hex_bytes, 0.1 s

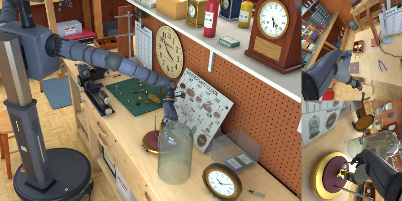R 80 1012 1306, -42 89 -20, 48 2 -88, 21, tips 15 22 124, 15 72 125, 7 44 73, -10 40 66, -21 39 60. L -582 654 2196, 0 100 0, -48 0 -88, 96, tips 15 12 123, 21 -106 124, 4 -106 125, -13 -107 122, -28 -104 102. Base. Camera 1111, 0 54 84, 100 0 0

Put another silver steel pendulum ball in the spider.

82E76F7E47DC8017BAC35800800800800800800800800800800800800800800800800800800800800800000800800800800800800800800800800800800800800800800800800
